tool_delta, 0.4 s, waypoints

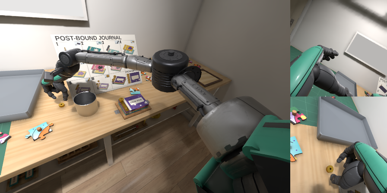R -327 383 379, 1 100 -1, -100 1 9, 20, tips 15 22 124, 15 71 125, 6 43 75, -10 40 66, -22 39 59. L -470 154 -114, 17 14 98, 89 41 -21, 96, tips 15 12 123, 21 -106 124, 4 -106 125, -13 -107 122, -28 -104 102. Base. Head -37 29. Camera 440, 10 64 76, 99 -15 0

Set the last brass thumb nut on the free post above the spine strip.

R499506546500500502501t500500500i501500500m500500500r500500500l500500500 L500500500 B500500500
